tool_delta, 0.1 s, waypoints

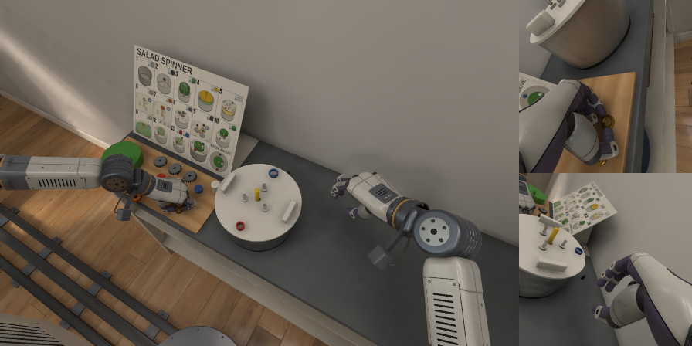R 177 555 289, -18 94 30, -48 -35 81, 27, tips 15 26 124, 24 68 126, 6 68 125, -9 40 66, -21 39 60. L -254 749 369, 0 100 0, -99 0 -11, 11, tips 17 -27 106, 18 -62 107, 6 -43 74, -10 -40 66, -21 -39 59. Base. Camera 753, -2 83 55, 100 2 0

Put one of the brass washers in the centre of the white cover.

R500500501500500500499t500499500i501499501m500501500r500500499l500500499 L500500500500500500498t500501500i500506500m500500500r500499500l500500499 B500499500
